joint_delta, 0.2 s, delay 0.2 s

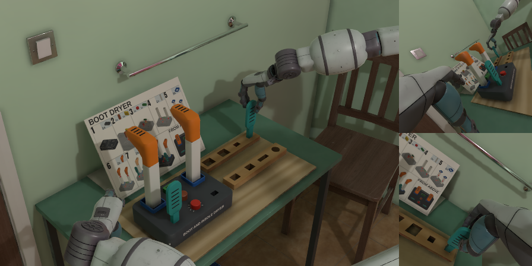R joints 79 65 -87 84 46 -46 60, 772 -542 171, 5 -2 -100, 94 -35 6, 29, tips 22 33 153, 30 82 155, 6 83 155. L joints 59 29 -27 54 96 -69 -72, 867 247 213, 18 -38 -91, -38 82 -42, 119, tips 22 14 152, 30 -130 154, 6 -130 154. Torso joints 553. Base. Camera 271 1013 1183, 34 -74 -58, -91 -42 0

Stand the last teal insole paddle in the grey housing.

R502498500493517505483484t500507500i500488500m501491500 B500500500
